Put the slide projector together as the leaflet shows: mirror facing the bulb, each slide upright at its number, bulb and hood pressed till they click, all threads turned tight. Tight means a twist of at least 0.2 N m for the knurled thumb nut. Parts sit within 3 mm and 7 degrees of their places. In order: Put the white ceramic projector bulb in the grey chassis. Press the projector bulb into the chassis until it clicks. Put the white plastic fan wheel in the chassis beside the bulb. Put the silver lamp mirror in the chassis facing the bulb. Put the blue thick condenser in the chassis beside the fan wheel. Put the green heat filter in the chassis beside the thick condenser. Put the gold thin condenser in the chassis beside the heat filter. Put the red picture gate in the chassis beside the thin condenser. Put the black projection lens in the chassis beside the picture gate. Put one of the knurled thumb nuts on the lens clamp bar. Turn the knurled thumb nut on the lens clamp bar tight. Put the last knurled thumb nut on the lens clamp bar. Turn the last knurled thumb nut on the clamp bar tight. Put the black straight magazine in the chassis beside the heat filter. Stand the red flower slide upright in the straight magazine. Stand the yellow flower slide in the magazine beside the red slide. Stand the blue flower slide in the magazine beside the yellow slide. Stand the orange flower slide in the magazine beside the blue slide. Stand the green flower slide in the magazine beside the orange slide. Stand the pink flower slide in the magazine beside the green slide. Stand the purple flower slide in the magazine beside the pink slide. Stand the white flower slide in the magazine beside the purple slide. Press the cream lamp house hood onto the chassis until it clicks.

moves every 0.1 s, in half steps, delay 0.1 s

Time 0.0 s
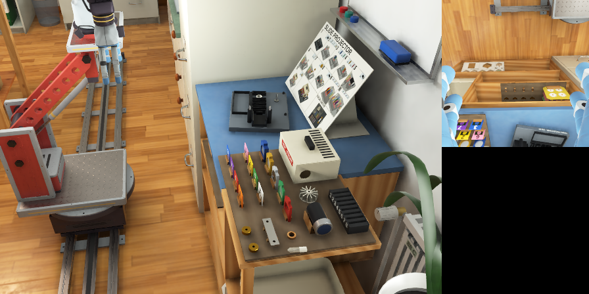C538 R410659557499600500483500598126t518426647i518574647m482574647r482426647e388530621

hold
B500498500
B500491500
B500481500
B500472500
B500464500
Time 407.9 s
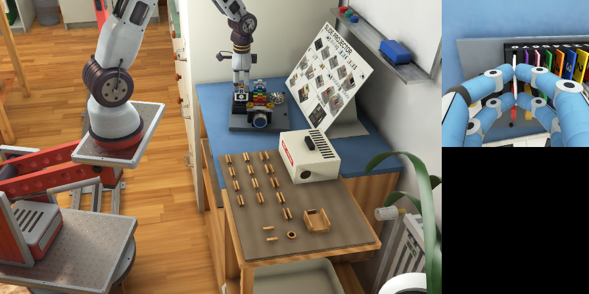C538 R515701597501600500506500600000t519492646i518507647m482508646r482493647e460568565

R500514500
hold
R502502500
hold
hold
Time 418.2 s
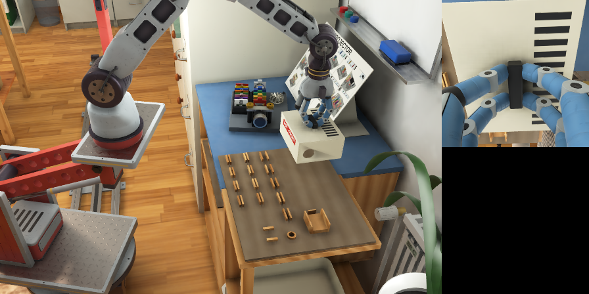C538 R565683523500600500598500518010t518487646i518513647m482513646r482487646e482579531

R477456587500508500500
R471484612500510500500
R467498626500510502500
R465500629502510502500
R463500629502510500500
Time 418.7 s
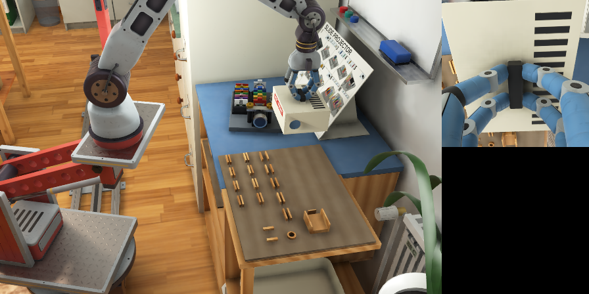C538 R557676553500600500600500509010t518487646i518513647m482513646r482487646e473572544

R463500629500510500500
R465500629500510502500
R465500629502510502500
R465500629502510500500
R467502626502510500500
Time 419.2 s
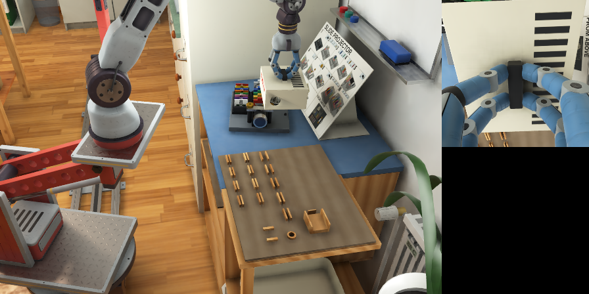C538 R549676585500600500600500501010t518487646i518513647m482513646r482487646e469572556

R468504618500510500500
R471508604500508500500
R480520570502506500500
R491530534
R497522509
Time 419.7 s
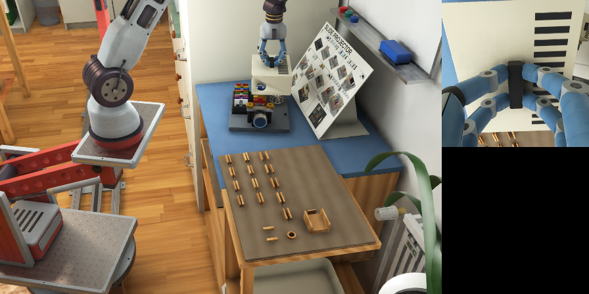C538 R542680610501600499600499493010t518487646i518513647m482513646r482487646e468575569

hold
hold
R500498500
R500500500
R500508500
R500520500502502500500
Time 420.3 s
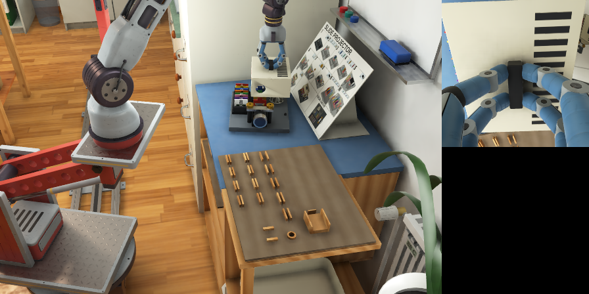C538 R542682611501600500600499493010t518487646i518513647m482513646r482487646e469576570

R500534500
R500542498
R500546498
R500544500
R500542500i499477489
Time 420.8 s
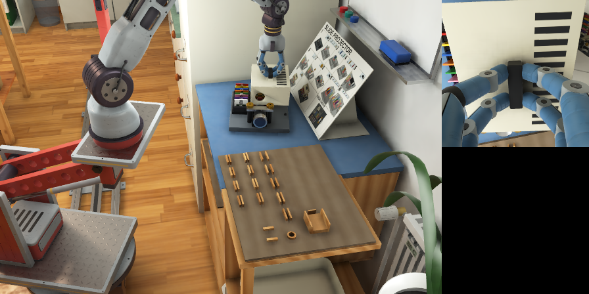C538 R542692611501600501600499492010t518487646i518513647m482513646r482487646e472578571

R500536500500500498500
R500520500
R500506500
hold
R500498500
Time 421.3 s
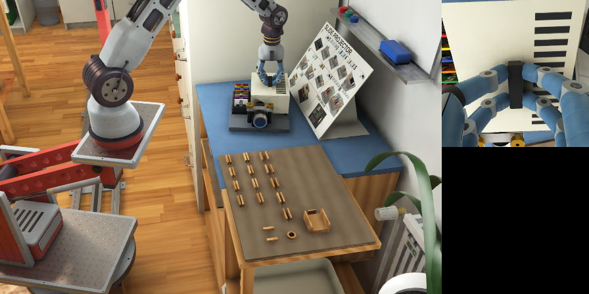C538 R542700611502600501600499493010t518487646i518513647m482513646r482487646e475581573

hold
R500502500
R500508500
R500510500
R500510500
R500510500
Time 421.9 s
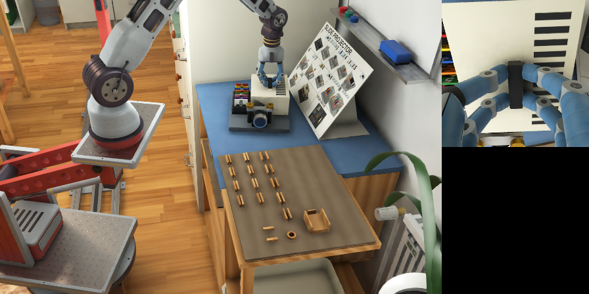C538 R542701611502600501600499493010t518487646i518513647m482514646r482487646e475582573

R500510500
R500510500
R500516500
R500520500
R500522500
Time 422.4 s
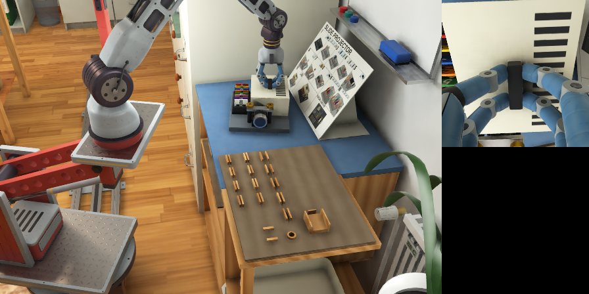C538 R542702611502600501600498493010t518487646i518513646m482513646r482487646e476582574

Ri500476489
R500522500
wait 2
R500514500
R500506500
R500498500
R500492500
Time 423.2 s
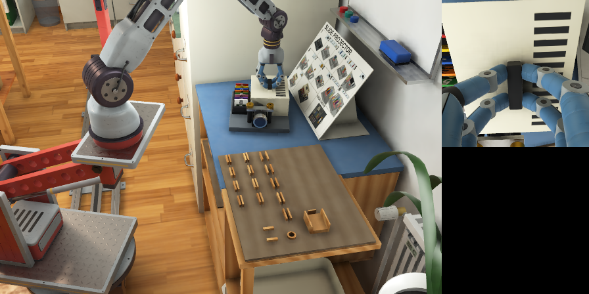C538 R542702611502600501600498493010t518486646i518513646m482513646r482487646e476582574

hold
hold
R500498500
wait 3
R500500500t500513494i500479490m500481491r500520491
Rt500505498i500491497m500492497r500509497
Rt500499500i500500501m500500501r500500501
Ri500501500m500501500r500499500
hold
Rt500500499i500501499m500501499r500500499
Rt500498499i500502499m500502499r500498499
Rt500494500i500507500m500507500r500494500
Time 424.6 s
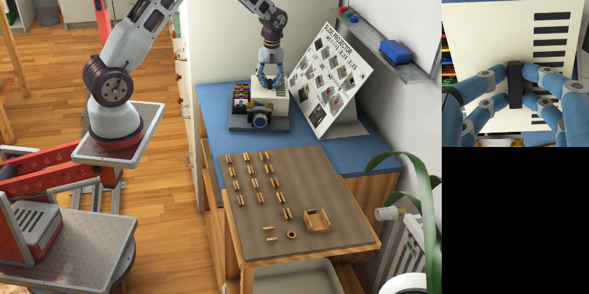C538 R542702611502600501600498493015t518484646i518515647m482515646r482484646e476582574

Rt500493501i500508500r500493500
Rt500496501i500506500r500495501
R500498500r500498500
R500480500
R500456500
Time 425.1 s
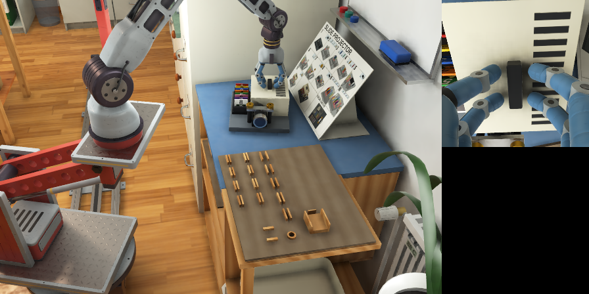C538 R542702611502600501600499493029t518478647i518522647m482522646r482478647e476582574

R500440500
R500436500i500499500
R500436500
R500436500
R500442500
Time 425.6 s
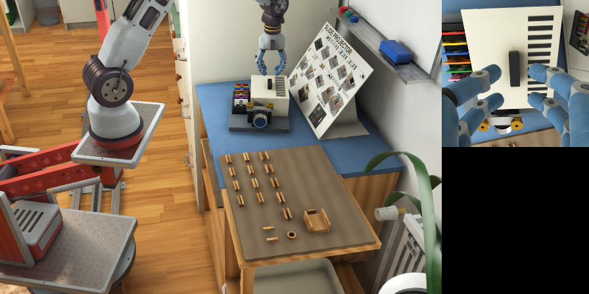C538 R542686611502600501600498492028t518478647i518522647m482522646r482478646e469576570

R500450500
R500468502
R500486500
hold
hold
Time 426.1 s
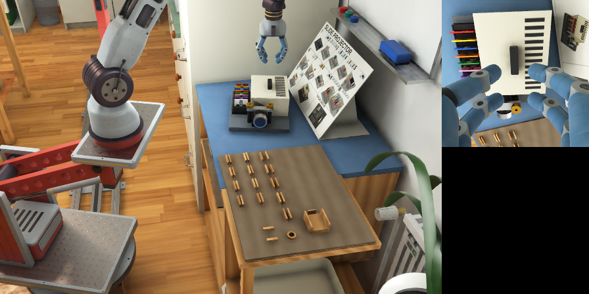C538 R542676611502600501600498492028t518478647i518522647m482522646r482478646e467574568

hold
hold
hold
hold
hold
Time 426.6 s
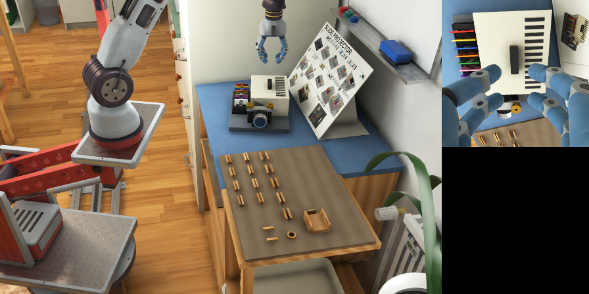C538 R542677611502600501600498492028t518478647i518522647m482522646r482478646e467574568

hold
hold
hold
hold
hold
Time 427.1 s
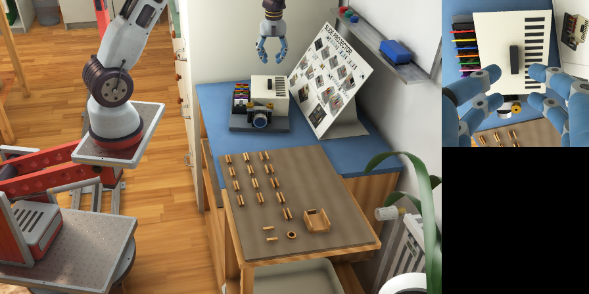C538 R542677611502600501600498492028t518478647i518522647m482522646r482478646e467574568

done
